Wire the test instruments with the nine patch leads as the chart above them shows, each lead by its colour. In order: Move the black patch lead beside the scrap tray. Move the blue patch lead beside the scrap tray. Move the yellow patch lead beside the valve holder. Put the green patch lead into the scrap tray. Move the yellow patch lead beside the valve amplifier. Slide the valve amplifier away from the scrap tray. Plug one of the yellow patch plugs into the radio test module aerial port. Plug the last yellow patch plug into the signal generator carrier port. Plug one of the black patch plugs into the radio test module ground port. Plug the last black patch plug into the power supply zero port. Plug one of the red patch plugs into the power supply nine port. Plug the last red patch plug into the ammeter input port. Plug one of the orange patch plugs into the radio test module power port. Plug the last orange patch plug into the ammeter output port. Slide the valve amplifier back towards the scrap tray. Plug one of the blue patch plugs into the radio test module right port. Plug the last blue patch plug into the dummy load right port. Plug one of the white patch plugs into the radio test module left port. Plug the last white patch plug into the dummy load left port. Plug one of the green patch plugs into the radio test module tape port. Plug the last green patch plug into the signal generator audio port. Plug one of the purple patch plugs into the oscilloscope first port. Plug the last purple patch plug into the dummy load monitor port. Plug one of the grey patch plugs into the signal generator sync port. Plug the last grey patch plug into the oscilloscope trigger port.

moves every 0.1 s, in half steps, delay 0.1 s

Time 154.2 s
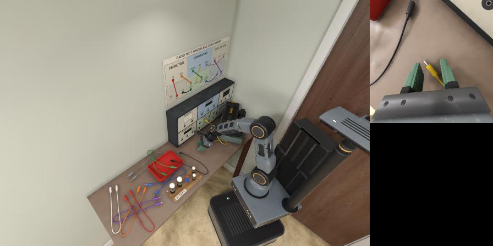C543 R530753461445583495490499599042e605658414

R504432499499500542500
R504474499497500543500
R504522502495500537500
R504552502495500529500
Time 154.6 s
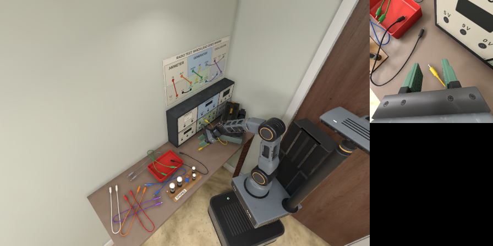C543 R530741461426567495490496599042e609657410

R504558502495498518500
R503550501494498509500
R500528500
hold
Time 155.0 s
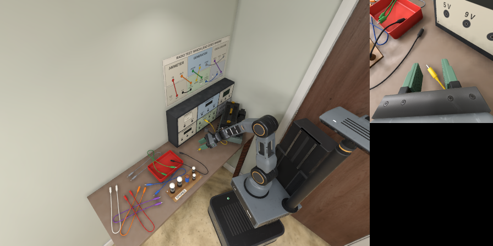C543 R531753462417555492490500600042e604661421

hold
hold
R500502500500490500482
R499502498500480500500
